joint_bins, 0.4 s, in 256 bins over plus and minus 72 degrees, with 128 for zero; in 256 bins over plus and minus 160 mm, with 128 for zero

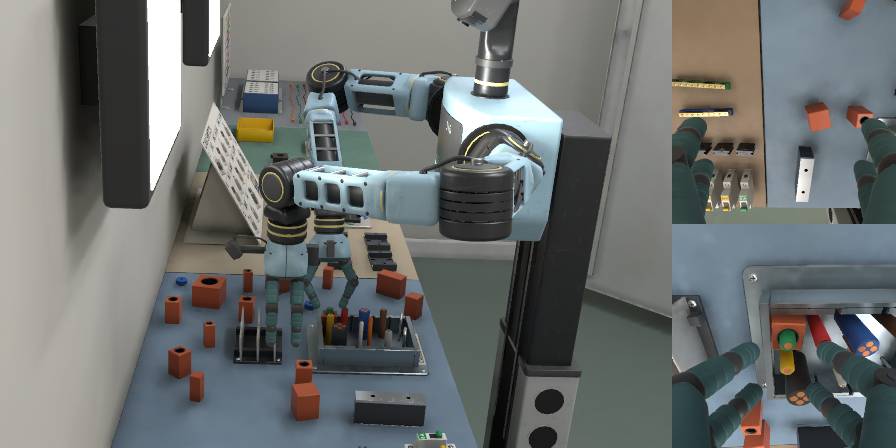R joints 91 33 -121 124 -106 49 93, 315 -34 972, -4 27 -96, -100 -1 4, 42, tips 19 -26 131, 19 32 131, -19 26 131, -19 -26 131. L joints 119 71 -124 120 -85 80 -45, 410 295 1101, 0 0 -100, 0 -100 0, 112, tips 19 66 131, 19 -66 131, -19 -66 131, -19 66 131. Torso joints 842. Base. Camera 436 1490 1722, -8 -93 -36, -100 6 6

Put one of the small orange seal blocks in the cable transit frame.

127 120 136 105 131 132 163 66 128 128 129 128 123 128 128 129 129 128 127 129 128 127 128 127 128 128 128 255 128 128 128 128 128 128 128 128 128 128 128 128 127 128 128 128
